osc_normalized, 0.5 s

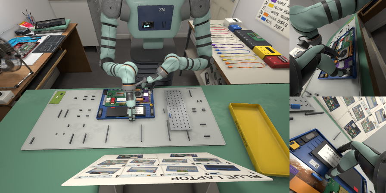R 510 -123 20, -2 0 -100, 100 1 -2, 81, tips 13 -7 104, 18 86 105, 3 86 105. L 374 -51 34, 16 -26 -95, -49 82 -31, 43, tips 12 -12 105, 18 -68 105, 3 -68 105. Base. Camera 928 -59 581, -68 -1 -73, 1 100 -1

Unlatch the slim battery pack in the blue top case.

[0.000, 0.000, 0.000, 0.000, 0.000, 0.000, -0.50, -0.002, 0.046, 0.002, 0.000, -0.034, 0.000, 0.000, -0.032, 0.000, 0.000, 0.000, 0.000, 0.000, 0.000, 0.000, -0.12, 0.000, 0.000, 0.000, 0.000, 0.000, 0.000, 0.000, 0.000, 0.000, 0.000, 0.000, 0.000]
